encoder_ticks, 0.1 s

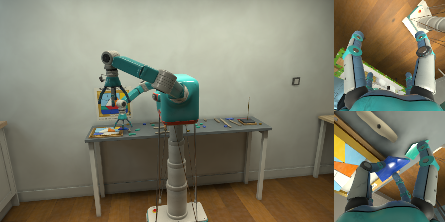R joints 44 70 -69 99 74 -66 -50, 406 -406 68, 0 -1 -100, 1 100 -1, 25, tips 0 -20 123, 75 0 121, 0 19 123, -77 0 122. L joints 91 92 -62 99 -68 110 -57, 389 429 485, 0 0 -100, 0 -100 0, 126, tips 0 73 123, 73 0 123, 0 -73 123, -73 0 123. Torso joints 552. Base. Camera 282 1607 738, -13 -96 -26, -99 14 -2
2550,2849,1265,3170,2892,1294,1483,25,0,-20,123,75,0,121,0,19,123,-77,0,122,3088,3091,1339,3178,1272,3297,1401,126,0,73,123,73,0,123,0,-73,123,-73,0,123,552,0,0,2048

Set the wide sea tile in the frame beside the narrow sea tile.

2551,2846,1264,3165,2894,1292,1480,11,0,-10,118,75,0,121,0,3,115,-76,0,122,3088,3087,1338,3173,1270,3298,1399,126,0,73,123,73,0,123,0,-73,123,-73,0,123,552,50,0,2048
